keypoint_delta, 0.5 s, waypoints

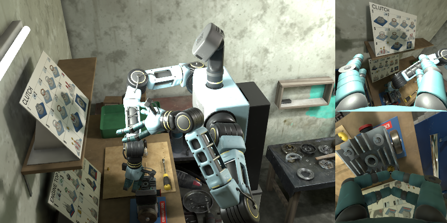R -177 1100 1083, -9 100 3, -28 0 -96, 1, tips 19 -9 108, 19 8 108, -19 6 108, -19 -6 108. L -136 666 953, -82 32 47, 41 -24 88, 112, tips 19 66 131, 19 -66 131, -19 -66 131, -19 66 131. Base. Camera 1305, -2 55 83, 100 3 0

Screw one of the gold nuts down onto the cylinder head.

R508503506532499497511499537t500502499i500497499m500498498r500502499 L500500500499500500499500500 B500500500
